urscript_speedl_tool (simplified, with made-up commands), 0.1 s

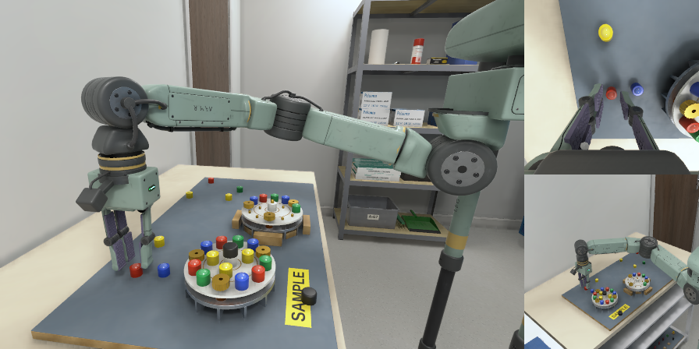R -206 263 400, 0 100 0, 99 0 -14, 28. Base. Camera 315, 1 28 96, 100 -2 0

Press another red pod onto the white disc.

speedl(in_tool([0.001, 0.000, 0.034, 0.00, 0.00, 0.00]), a=5)
rq_move(195)
set_base([0.000, 0.000, 0.00])
